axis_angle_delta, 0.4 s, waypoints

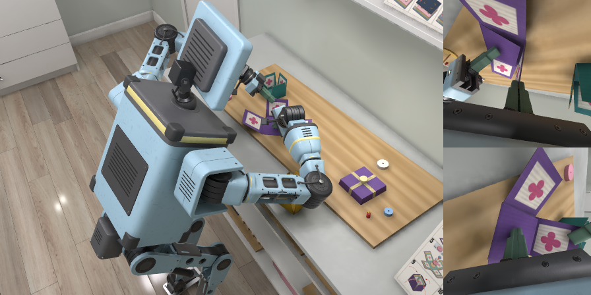R 521 32 36, 11 64 -76, 12 75 65, 0. L 561 108 106, 42 -59 -69, 69 70 -18, 1. Base. Camera -309 -1058 1267, 33 63 -70, 84 -54 -8

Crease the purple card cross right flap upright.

right position: 0.7 0.7 1.9; rotation: -0.72 0.67 -0.17 0.4
left position: 0.1 0.0 0.0; gripper: 0.0
base: 0.0 0.0 0.0
